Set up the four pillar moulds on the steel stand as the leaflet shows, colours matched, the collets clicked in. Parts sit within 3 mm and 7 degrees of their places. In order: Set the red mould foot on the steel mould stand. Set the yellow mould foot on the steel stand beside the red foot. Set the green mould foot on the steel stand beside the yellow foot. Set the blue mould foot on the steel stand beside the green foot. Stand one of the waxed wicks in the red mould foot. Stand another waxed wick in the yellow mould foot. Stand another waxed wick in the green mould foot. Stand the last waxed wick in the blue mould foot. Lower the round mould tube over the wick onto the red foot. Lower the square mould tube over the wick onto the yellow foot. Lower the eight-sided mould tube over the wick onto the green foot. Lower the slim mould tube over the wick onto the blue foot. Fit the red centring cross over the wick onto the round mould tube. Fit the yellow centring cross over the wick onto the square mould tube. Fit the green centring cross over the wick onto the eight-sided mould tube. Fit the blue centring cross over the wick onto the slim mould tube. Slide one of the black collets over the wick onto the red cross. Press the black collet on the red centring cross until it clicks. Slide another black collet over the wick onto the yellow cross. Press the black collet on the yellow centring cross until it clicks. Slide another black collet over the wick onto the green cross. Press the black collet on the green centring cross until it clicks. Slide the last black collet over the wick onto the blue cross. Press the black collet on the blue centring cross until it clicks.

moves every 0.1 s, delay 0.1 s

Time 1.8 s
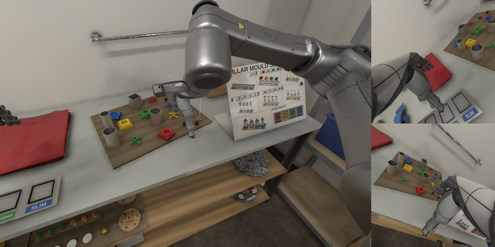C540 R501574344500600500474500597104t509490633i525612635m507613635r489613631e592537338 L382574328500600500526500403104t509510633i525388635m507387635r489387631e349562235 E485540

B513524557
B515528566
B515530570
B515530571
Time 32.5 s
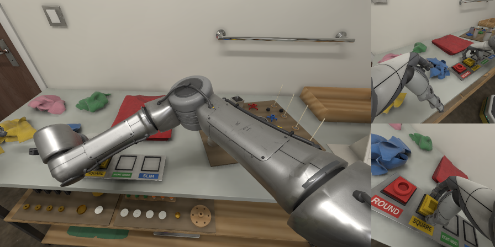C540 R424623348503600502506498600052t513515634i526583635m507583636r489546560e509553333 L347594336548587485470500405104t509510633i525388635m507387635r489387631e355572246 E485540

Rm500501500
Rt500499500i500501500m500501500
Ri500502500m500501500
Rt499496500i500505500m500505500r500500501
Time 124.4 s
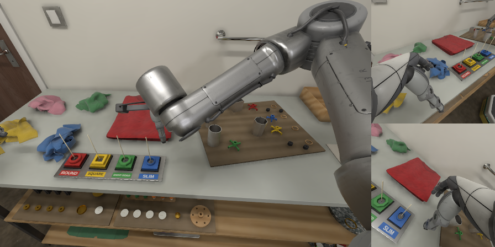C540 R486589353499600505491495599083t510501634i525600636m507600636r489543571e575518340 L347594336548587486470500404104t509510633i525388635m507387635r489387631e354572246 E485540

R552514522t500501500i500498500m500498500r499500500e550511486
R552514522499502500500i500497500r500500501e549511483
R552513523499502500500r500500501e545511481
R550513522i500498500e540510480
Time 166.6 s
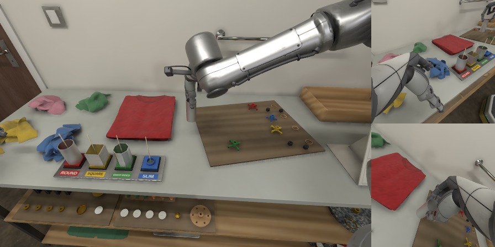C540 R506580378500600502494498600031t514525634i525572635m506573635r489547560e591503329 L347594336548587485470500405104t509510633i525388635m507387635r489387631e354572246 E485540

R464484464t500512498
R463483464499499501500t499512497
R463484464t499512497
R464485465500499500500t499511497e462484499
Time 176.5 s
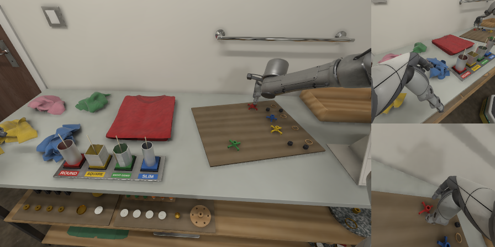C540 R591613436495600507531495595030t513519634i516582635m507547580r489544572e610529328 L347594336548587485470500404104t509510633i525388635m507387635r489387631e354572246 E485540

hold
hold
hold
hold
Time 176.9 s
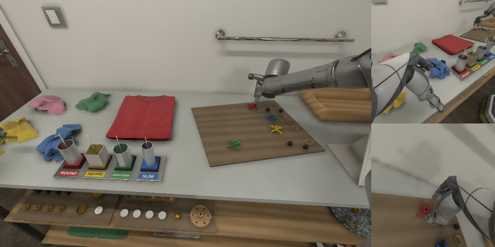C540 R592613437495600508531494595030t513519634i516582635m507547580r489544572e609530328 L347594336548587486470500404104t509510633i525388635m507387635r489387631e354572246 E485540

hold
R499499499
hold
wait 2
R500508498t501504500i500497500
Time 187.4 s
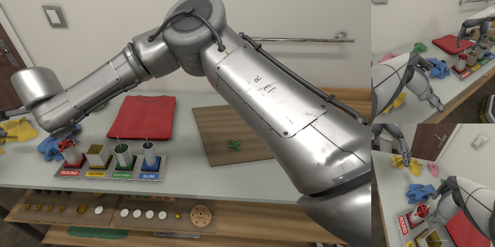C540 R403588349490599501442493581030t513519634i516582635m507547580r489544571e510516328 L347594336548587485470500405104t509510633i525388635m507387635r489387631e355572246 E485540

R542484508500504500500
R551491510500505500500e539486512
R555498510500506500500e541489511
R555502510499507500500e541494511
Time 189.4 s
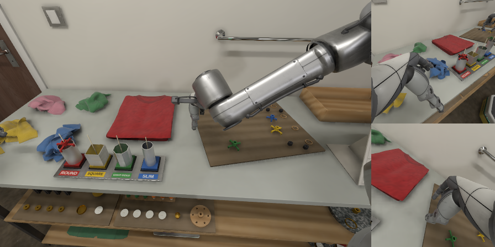C540 R512597372492600506500494600030t513519634i516582635m507547580r489544571e596512331 L347594336548587486470500405104t509510633i525388635m507387635r489387631e354572246 E485540

R554509510500510500500e532508483
R554509510500510499500e531507482
R553509510500510499500e528507482
R553509510500510500500e526507481
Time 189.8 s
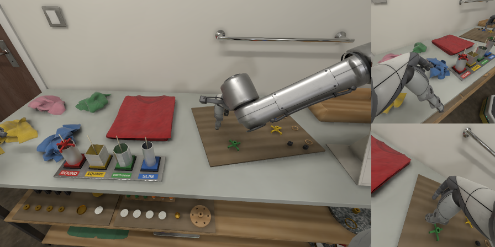C540 R535601377493600507514494599030t513519634i516582635m507547580r489544571e611515323 L347594336548587486470500404104t509510633i525388635m507387635r489387631e354572246 E485540

R554508511500510500500
R554508511500509500500
R554509510500508500500
R554508510501508499500e517505482
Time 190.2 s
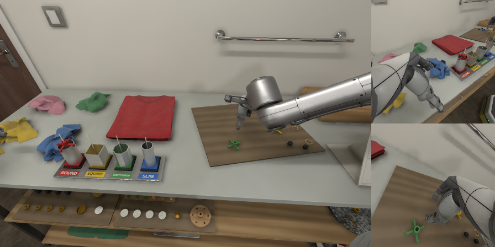C540 R558605382494600508528494596030t513519634i516582635m507547580r489544571e623518313 L347594336548587486470500404104t509510633i525388635m507387635r489387631e354572246 E485540

R553508510500508499500e515503483
R553508510500508500500e513503484
R553509510501508500500
R553509510501507500500
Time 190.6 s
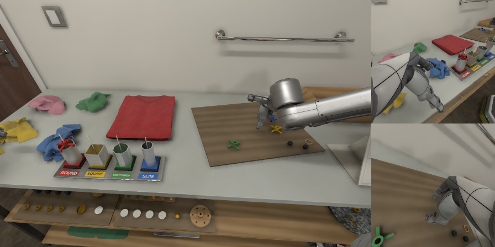C540 R581609387495600508539494592030t513519634i516582635m507547580r489544571e631520304 L347594336548587486470500404104t509510633i525388635m507387635r489387631e354572246 E485540

R550508510500505499500
R545506509500504499500
R533504506501503500500
R521503503501502500500
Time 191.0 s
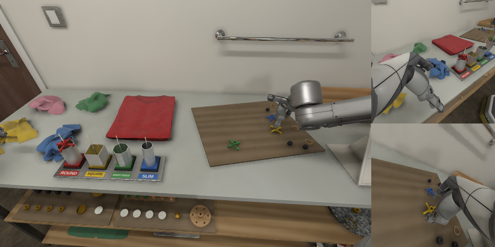C540 R601613391496600509545494589030t513519634i516582635m507547580r489544571e636522298 L347594336548587486470500404104t509510633i525388635m507387635r489387631e354572246 E485540

R511501501
hold
hold
hold
R500499499
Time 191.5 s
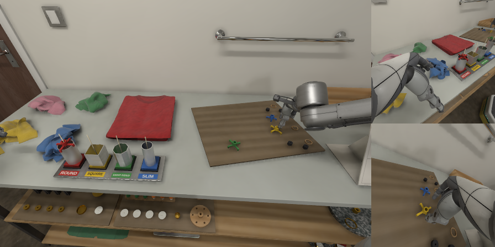C540 R605613392496599509546493588030t513519634i516582635m507547580r489544571e637523296 L347594336548587485470500404104t509510633i525388635m507387635r489387631e354572246 E485540

hold
R499499499
hold
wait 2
R500508499499501500500t501505500i500497500
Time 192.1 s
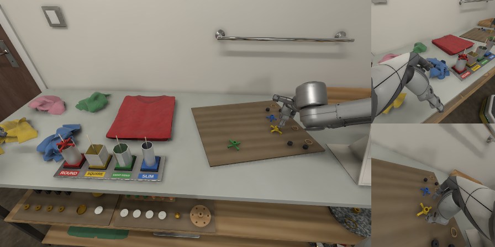C540 R605613392496599509546493588030t513519634i516582635m507547580r489544571e637523297 L347594336548587485470500405104t509510633i525388635m507387635r489387631e354572246 E485540

R500517500t501509500i500493500
R500520500t502511500i500490500
R500517499t502511500i500489500
R500509499t502511500i501489500
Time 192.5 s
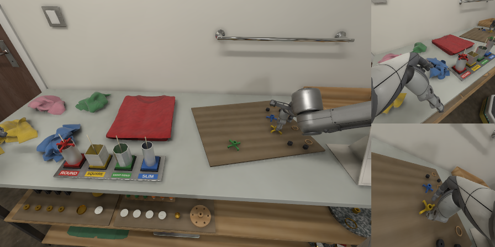C540 R605620392497600508547494588016t515528635i516574635m507547580r489544571e636525299 L347594336548587485470500404104t509510633i525388635m507387635r489387631e354572246 E485540

Rt502509500i501489500
R500499499t500503499i500496499
Rt501506498i501493498m500500497r500500497
hold
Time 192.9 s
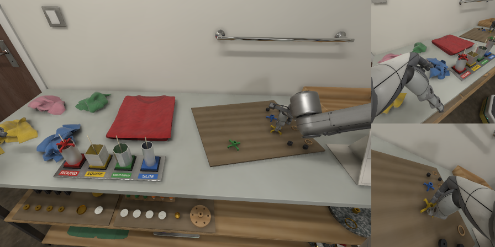C540 R605622392497600508547494588005t516535635i517566635m507547580r489544571e636526301 L347594336548587486470500404104t509510633i525388635m507387635r489387631e354572246 E485540

Rt501508498i501493498m500500496r500500497
Rt501507498m500500497r500500497
Rt501507498m500500497r500500497
R500498499t500507498m500500497r500500497
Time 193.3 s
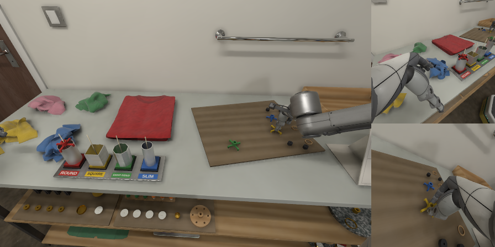C540 R605622392496600508547494588004t516536634i517565635m507548575r489544567e636526300 L347594336548587485470500404104t509510633i525388635m507387635r489387631e354572246 E485540

R500493499t500507498m500500497r500501497
R498487499
R489486498t500507498m500500497r500501498
R477488497500498500500
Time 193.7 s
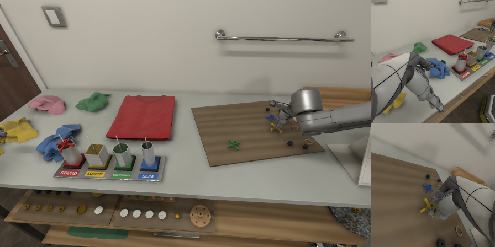C540 R604618392497600509547494588004t516536634i517565635m507548572r489545563e636525300 L347594336548587485470500405104t509510633i525388635m507387635r489387631e354572246 E485540

R463488497500496500500
R452488496500495500500
R447488495500493500500
R446487495499492500500e482495522
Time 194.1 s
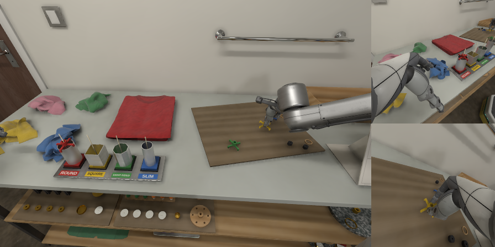C540 R587614391496600509542494591004t516536634i517565635m507548570r489545562e633524303 L347594336548587485470500405104t509510633i525388635m507387635r489387631e354572246 E485540

R445487495500492500500e479494524
R444488495500492500500e479495524
R445489494500491500500e477496524
R445489494500490500500e475495524
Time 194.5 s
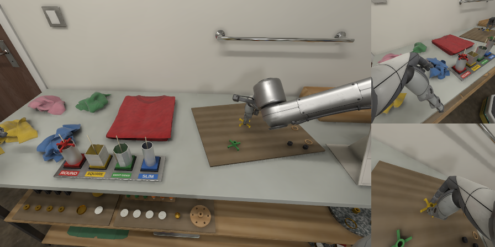C540 R563609389496600508530494595004t516536634i517565635m507548570r489545562e626522312 L347594336548587485470500405104t509510633i525388635m507387635r489387631e354572246 E485540

R445488494500489501500e473495523
R445488493499489501500e472495522
R446488491499489501500e471495521
R446488490500489500500e469494521
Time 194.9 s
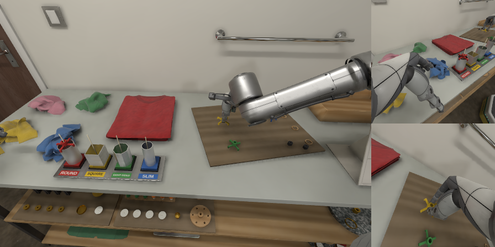C540 R539604386494600506515495599004t516536634i517565635m507548570r489545562e615519322 L347594336548587485470500404104t509510633i525388635m507387635r489387631e354572246 E485540

R446488490500489500500e467494520
R447489489500489501500t500507498r500501499e465496519
R447489488500488501500t500507498e465495517
R447488486500488501500t500507498e465494515
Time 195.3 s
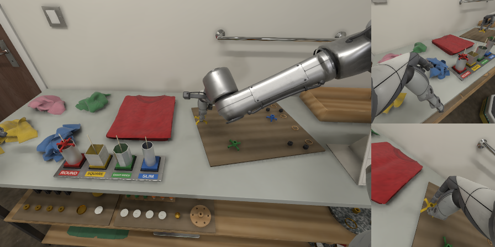C540 R515599382493600505499495600004t516536634i517565635m507548570r489545562e601517330 L347594336548587485470500405104t509510633i525388635m507387635r489387631e354572246 E485540

R448488484500488501500t500507498e462495514
R448488484500489501500t500507498e463493512
R448488483500489500500t500507498
R449488482500489500500t500507498
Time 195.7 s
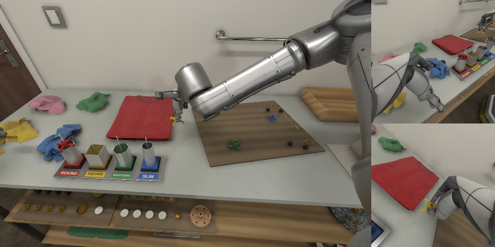C540 R492595375492600504481495598004t516536634i517565635m507548570r489546561e586513335 L347594336548587485470500405104t509510633i525388635m507387635r489387631e354572246 E485540

R449488481500489501500t500507498
R450488480500490501500t500507498e460494505
R450488479500490501500t500507498e457492503
R450488478500490501500t500507498e458493501
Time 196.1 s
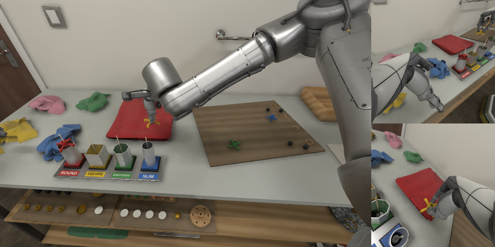C540 R469590367492600502466495594004t516536634i517565635m507548570r489546561e569511338 L347594336548587485470500405104t509510633i525388635m507387635r489387631e354572246 E485540

R450489478500491501500t500507498
R450489478501491501500t500507498
R450489478501492501500t500507498
R451491478500493500500t500507498e454498494
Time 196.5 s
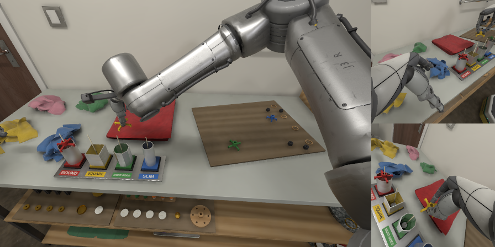C540 R447586358491600502454495588004t516536634i517565635m507548570r489546561e552508338 L347594336548587485470500405104t509510633i525388635m507387635r489387631e355572246 E485540

R453493479500494500500t499507498e456499492
R457494480500495501500t499507498e460502492
R470499485500497501500t499507498e471505494
R482502491500498501500t499507498
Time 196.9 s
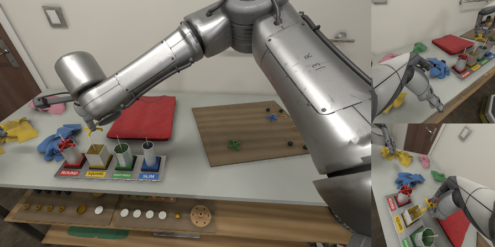C540 R427583349492600500446495584004t516536634i517565635m507548570r489546561e534507335 L347594336548587485470500405104t509510633i525388635m507387635r489387631e355572246 E485540

R493502496t499507498
Rt499507498
Rt499507498
Rt499507498
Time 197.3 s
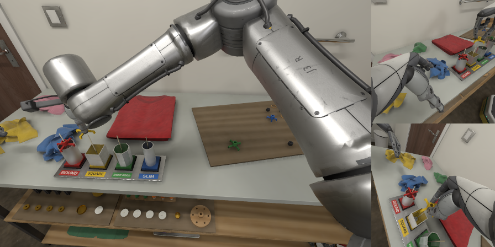C540 R424584348491600500445495584004t516536634i517565635m507548570r489546561e529508334 L347594336548587485470500405104t509510633i525388635m507387635r489387631e355572246 E485540

Rt499507498i501493498
Rt499507498
R503499500t499507498
Rt499507498
Rt499507498
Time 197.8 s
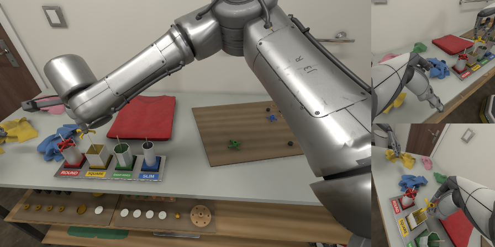C540 R424584348491600500445495584004t516536634i517565635m507548570r489546561e529508334 L347594336548587485470500404104t509510633i525388635m507387635r489387631e355572246 E485540

Rt499507498
Rt499507498
Rt499507498
R502502498t499507498
R502508497501499500500t499507498
R502515498t499507498
R502522499500498500500t499507498
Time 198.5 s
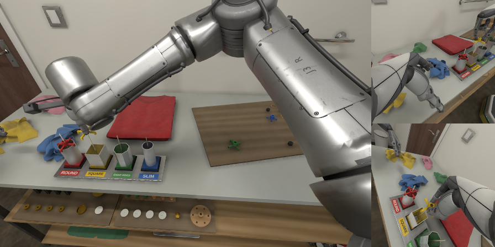C540 R424586348491600501445495583004t516536634i517565635m507548570r489546561e529510335 L347594336548587486470500405104t509510633i525388635m507387635r489387631e355572246 E485540

R501527500t499507498e496520506
R501528500500498501500t499507498e494520505
R501525499500498501500t499507498e496520505
R502520499500498500500t499507498
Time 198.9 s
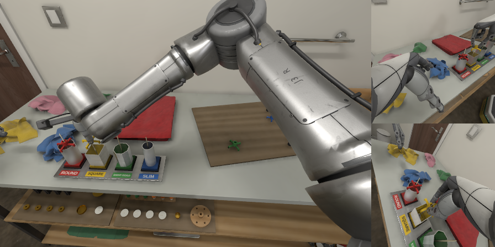C540 R424597348491600500443495582004t516536634i517565635m507548570r489546561e528517337 L347594336548587485470500404104t509510633i525388635m507387635r489387631e355572246 E485540

R502515499t499507498
R502511499500499500500t499507498
R501506499t499507498
Rt499507498
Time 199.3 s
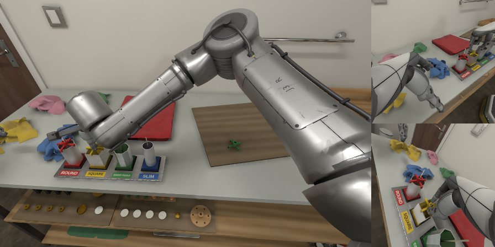C540 R425604348492600500441495581004t516536634i517565635m507548570r489546561e528523338 L347594336548587485470500405104t509510633i525388635m507387635r489387631e355572246 E485540

Rt499507498
Rt499507498
Rt499507498
Rt500503499i501496499
Rt500499500i500499500
Ri500501500
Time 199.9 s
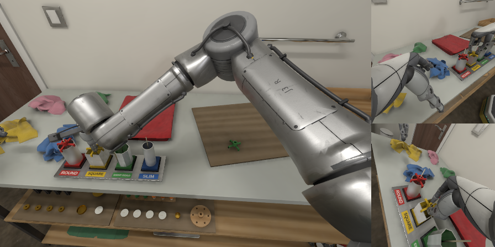C540 R424605348491600500441495581004t516536634i517565635m507548570r489546561e528523339 L347594336548587485470500404104t509510633i525388635m507387635r489387631e355572246 E485540

hold
Rt500499500i500501500
Ri500502500
Rt499495500i499505500m500500501
Rt498492500i499508500m500501503r500498505
Rt498490500i499511500m499500504r500498507
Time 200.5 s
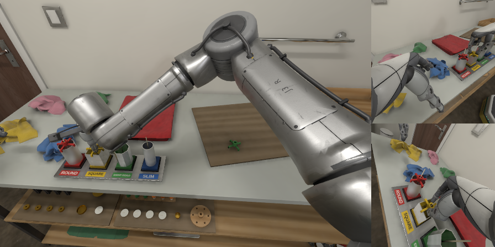C540 R424605348491600500441495581011t515532634i517570635m507548571r489546561e528523339 L347594336548587485470500405104t509510633i525388635m507387635r489387631e355572246 E485540

Rt498489500i500511500m499500505r500498507
Rm499501504r500500505
Ri500504500m500500502r500500503
Rm500500502
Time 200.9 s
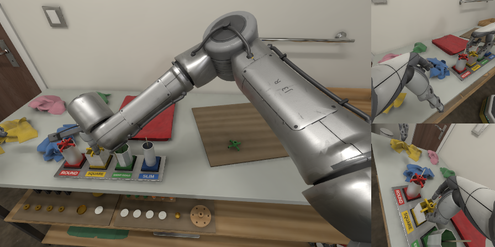C540 R424605348491600500441495581029t514520634i516582635m506548576r489544570e528523339 L347594336548587485470500405104t509510633i525388635m507387635r489387631e355572246 E485540

Rm500500502
Rm500499503
Rm500500502
R501494499m500499501
R501486499m500500501
R502475499
